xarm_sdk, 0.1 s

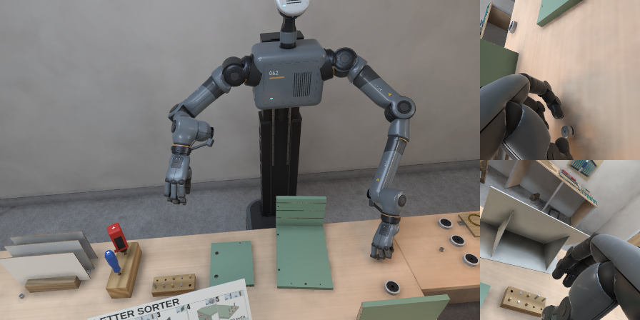R 559 -423 336, 13 -3 -99, 95 -28 13, 37, tips 17 20 124, 26 73 125, 6 73 125, -15 73 121. L 631 285 12, 19 31 -93, -68 73 10, 13, tips 18 -26 108, 26 -67 109, 6 -44 75, -13 -40 67. Base. Camera 1324 -240 1084, -78 1 -63, 6 100 -6
right.set_servo_cartesian([558.5, -422.7, 336.0, 172.5, -0.2, 73.9])
right.set_gripper_position(324)
right.move_thumb(16.9, 20.0, 123.7)
right.move_index(25.9, 73.3, 125.0)
right.move_middle(5.6, 73.0, 124.6)
right.move_ring(-14.9, 72.7, 121.0)
left.set_servo_cartesian([631.0, 284.7, 12.4, 173.7, 20.2, -139.1])
left.set_gripper_position(116)
left.move_thumb(17.6, -25.9, 107.8)
left.move_index(25.8, -67.1, 109.0)
left.move_middle(5.6, -43.9, 75.4)
left.move_ring(-13.1, -39.9, 66.8)
base.move(0.0, 0.0, 0.0)

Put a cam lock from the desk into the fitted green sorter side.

right.set_gripper_position(327)
right.move_thumb(16.9, 20.1, 123.7)
right.move_index(25.5, 73.2, 125.0)
right.move_middle(5.6, 72.8, 124.6)
right.move_ring(-14.8, 72.0, 121.0)
left.set_servo_cartesian([631.5, 284.6, 11.5, 173.8, 20.3, -139.1])
left.set_gripper_position(119)
left.move_thumb(17.4, -25.5, 107.2)
left.move_index(25.8, -66.7, 109.3)
left.move_middle(5.6, -44.2, 75.3)
left.move_ring(-13.2, -39.8, 66.8)
